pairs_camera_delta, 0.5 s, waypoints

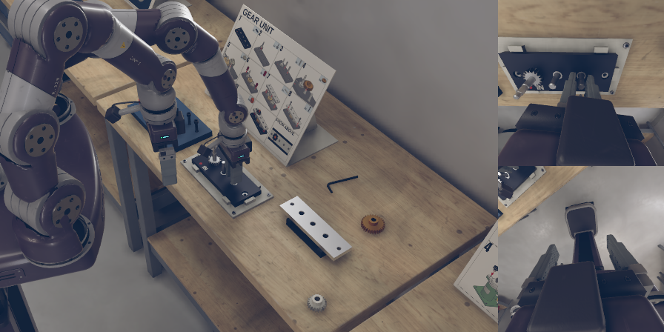R -173 -8 1354, 0 73 68, 27 66 -70, 94. L -40 25 1740, 0 73 68, 43 62 -66, 21. Base. Camera 1256, 0 -73 -68

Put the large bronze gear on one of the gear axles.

R: position x=+0 y=+0 z=+0 | L: position x=+0 y=-32 z=-31 rotation rx=+0.1 ry=+0.0 rz=+0.0 | base forward=+0 left=+0 turn_left=+0.0
